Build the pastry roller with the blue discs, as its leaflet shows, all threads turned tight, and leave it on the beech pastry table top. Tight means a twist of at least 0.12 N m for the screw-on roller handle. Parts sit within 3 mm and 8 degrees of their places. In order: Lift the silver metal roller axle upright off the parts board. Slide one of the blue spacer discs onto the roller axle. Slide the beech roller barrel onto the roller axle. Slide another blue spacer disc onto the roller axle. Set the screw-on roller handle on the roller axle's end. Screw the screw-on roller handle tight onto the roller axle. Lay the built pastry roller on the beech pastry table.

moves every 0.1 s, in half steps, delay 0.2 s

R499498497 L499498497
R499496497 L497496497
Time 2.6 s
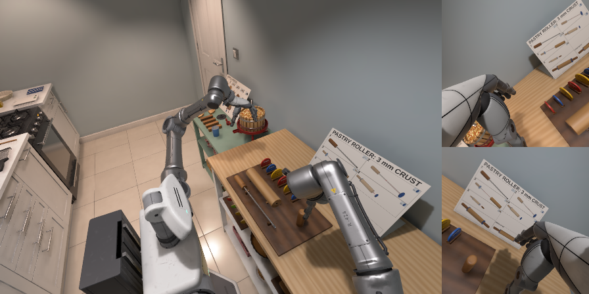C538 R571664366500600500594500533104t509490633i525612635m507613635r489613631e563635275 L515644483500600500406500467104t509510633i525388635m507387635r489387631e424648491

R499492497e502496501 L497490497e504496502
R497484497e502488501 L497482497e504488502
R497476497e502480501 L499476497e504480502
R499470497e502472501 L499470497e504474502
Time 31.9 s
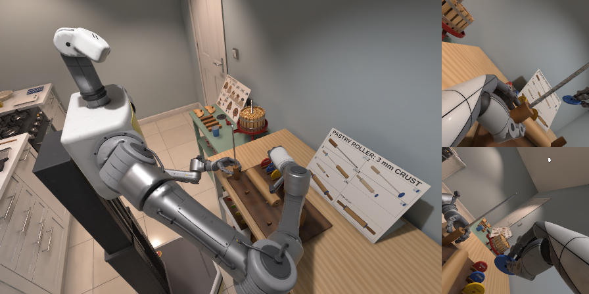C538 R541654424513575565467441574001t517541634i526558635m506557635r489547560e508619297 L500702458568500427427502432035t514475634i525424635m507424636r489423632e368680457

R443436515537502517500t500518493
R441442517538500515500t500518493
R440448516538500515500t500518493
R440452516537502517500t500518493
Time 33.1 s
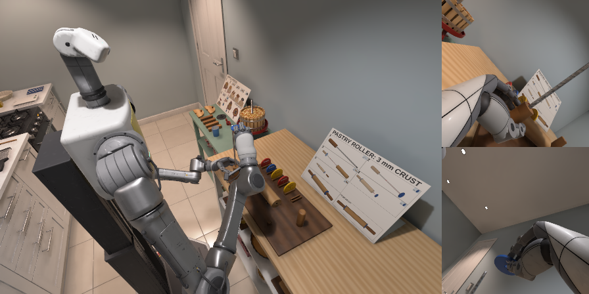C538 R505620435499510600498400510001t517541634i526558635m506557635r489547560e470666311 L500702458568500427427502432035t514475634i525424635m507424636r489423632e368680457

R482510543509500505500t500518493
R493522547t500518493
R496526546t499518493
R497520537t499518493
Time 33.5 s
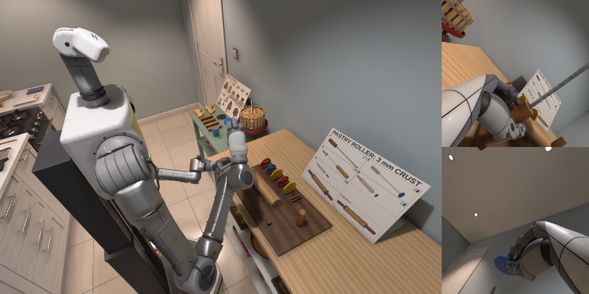C538 R501621444499501600502400501001t517541634i526558635m506557635r489547560e464672323 L500702458568500427427502432035t514475634i525424635m507424636r489423632e368680457

R496512523t499518493
R497506510t499518493
Rt499518493
R498498499t499518493
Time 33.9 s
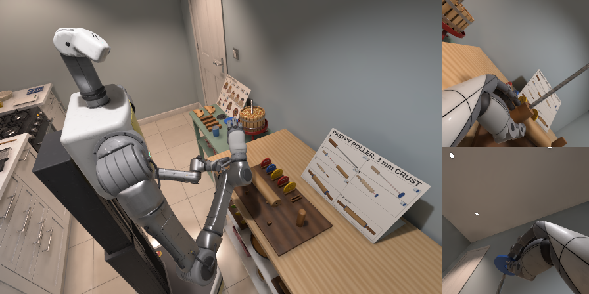C538 R501624450499501600502400501001t517541634i526558635m506557635r489547560e464674328 L500702458568500427427502432035t514475634i525424635m507424636r489423632e368680457

Rt499518493
Rt499518493
Rt499518493
Rt499518493
R499500497t499518493
Rt499518493
Rt499518493
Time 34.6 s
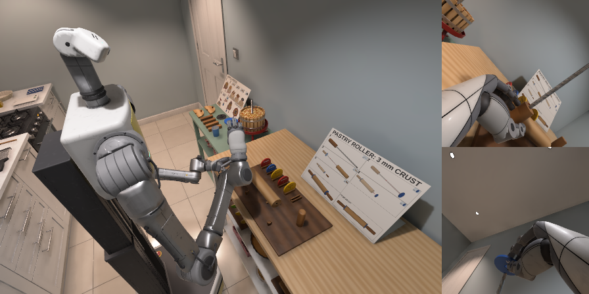C538 R501624450499501600502400501001t517541634i526558635m506557635r489547560e464674328 L500702458568500427427502432035t514475634i525424635m507424636r489423632e368680457

Rt499518493
Rt499518493
R498500499502500497500t498518493
R500504500501500491500t498518493
R500508500500498488500t498518493
R502510501499498490500t498518493
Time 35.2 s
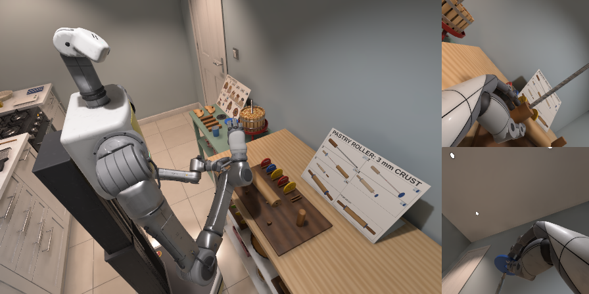C538 R501625449499501600501400501001t517541634i526558635m506557635r489547560e465673328 L500702458568500427427502432035t514475634i525424635m507424636r489423632e368680457

R502512501500500493500t498518493
R498508499t498518493
R496506500t498518493
R496506500t498518493
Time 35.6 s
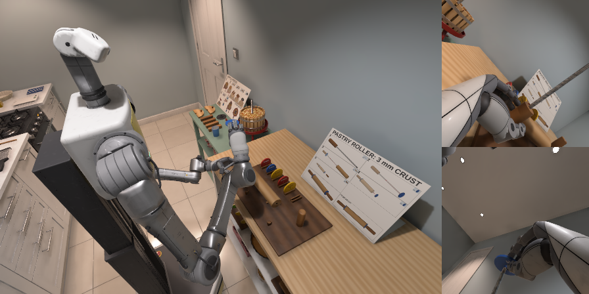C538 R502627450498501600494400501001t517541634i526558635m506557635r489547560e467673327 L500702458568500427427502432035t514475634i525424635m507424636r489423632e368680457

Rt498518493
Rt498518493
Rt498518493
R498498499t498518493
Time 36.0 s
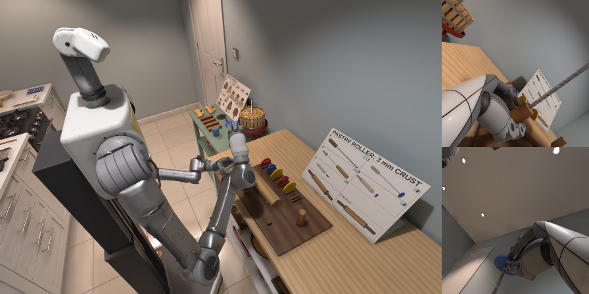C538 R501628450498501600494400501001t517541634i526558635m506557635r489547560e466673327 L500702458568500427427502432035t514475634i525424635m507424636r489423632e368680457

Rt498518493
R498504499t498518493
R498516499t498518493
R497528501t499509497i499496498m500495497
R497538501t500499500i500499500m500499500
R498544499498500499500i500501500m500501500
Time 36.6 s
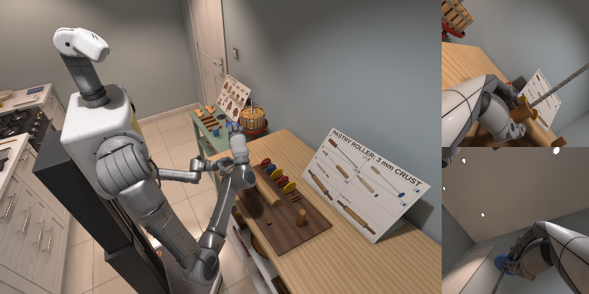C538 R502631450498501600494400501001t517541634i526558635m506557635r489547560e465673327 L500702458568500427427502432035t514475634i525424635m507424636r489423632e368680457

R498550499i500501500
R497560501491500499500t500500499i500502500m500501500
R498572503484500500500m500501500
R498580503477502500500t499496500i500504500m500505500
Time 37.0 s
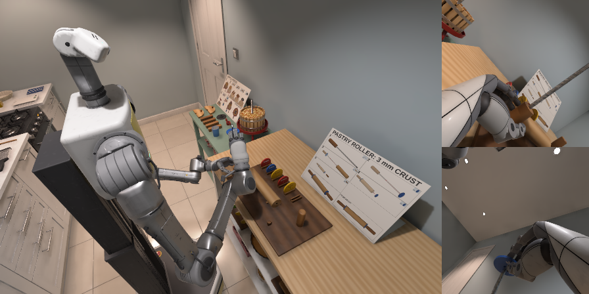C538 R502641450498502600494400502005t517539634i526560635m506559636r489547560e463674327 L500702458568500427427502432035t514475634i525424635m507424636r489423632e368680457

R498584503475502499500m500504500
R496586502473502498500i500503500
R498588503473500498500t500499500i500502500m500502500r500499502
R498588503473500498500t500501500m500502500r500498503
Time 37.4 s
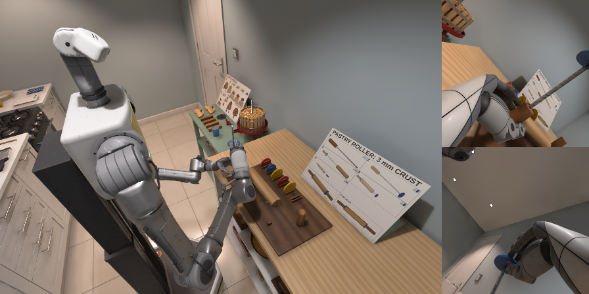C538 R502659451500518598494402518012t516535634i526563635m507563636r489547560e463673323 L500702458568500427427502432035t514475634i525424635m507424636r489423632e368680457

R500586504473502498500t500501500r500498504
R498582503475502499500
R498572503477502500500r500500501
R497554498482500499500
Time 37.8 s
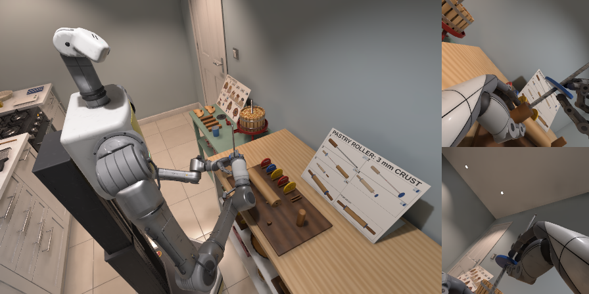C538 R502679451501536593493407536013t516535634i526565635m507565636r489545564e465672322 L500702458568500427427502432035t514475634i525424635m507424636r489423632e368680457

R499532490488500500500
R498514480
R497504473
R498500471r500499502e491498481
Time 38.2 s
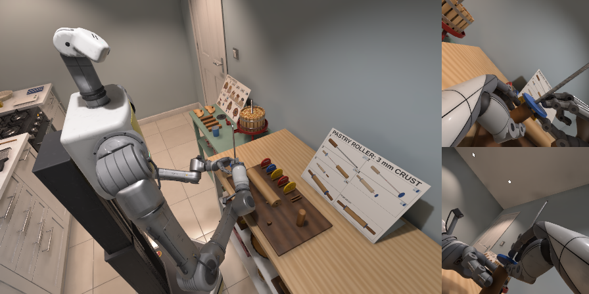C538 R502690450501546589494412546013t516536634i526565635m507565636r489545564e466671320 L500702458568500427427502432035t514475634i525424635m507424636r489423632e368680457

R499498474r500499504
R498498483r500499505
Rr500500504
Rr500500503
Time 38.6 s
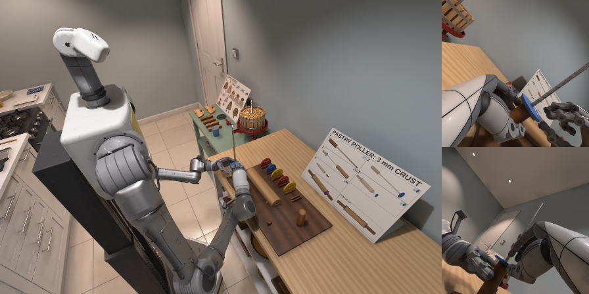C538 R502690444501547589494412547013t516536634i526565635m507565636r489544567e464670316 L500702458568500427427502432035t514475634i525424635m507424636r489423632e368680457

Rm500500499
hold
R501496498497502501500t499497500i500504500m500504500
R505492496494506503500t499493500i500507500m500508500
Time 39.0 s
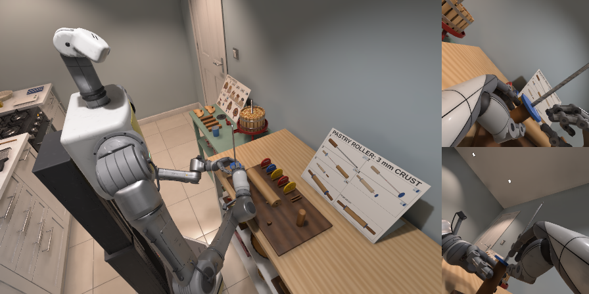C538 R502690444501546589494412546013t516536634i526565635m507565635r489544571e464670316 L500702458568500427427502432035t514475634i525424635m507424636r489423632e368680457

R512488491490512506500t498490500i500510500m500510500
R517482487485518510500t498489500i500511500m500511500
R523478485480522514500t498489500i500511500m500511500
R526474483479526516500t498489500i500511500m500511500
